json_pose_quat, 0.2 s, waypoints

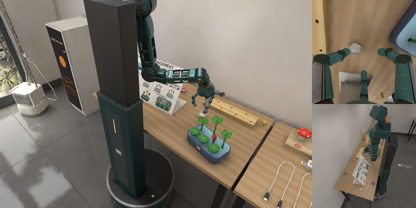R 264 -294 101, -1 1 -100, -95 31 1, 78, tips 0 -48 152, 41 24 152, -41 24 152. Base. Camera -657 -674 845, 62 50 -61, 63 -77 1
{"arm": {"position": [0.264, -0.294, 0.101], "rotation": [0.003, 0.586, -0.811, -0.006], "gripper": 0.078, "thumb": [0.000, -0.048, 0.152], "index": [0.041, 0.024, 0.152], "middle": [-0.041, 0.024, 0.152]}, "base": [0.000, 0.000, 0.000]}

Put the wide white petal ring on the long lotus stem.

{"arm": {"position": [0.289, -0.287, 0.070], "rotation": [-0.001, 0.610, -0.792, -0.001], "index": [0.041, 0.023, 0.152]}}
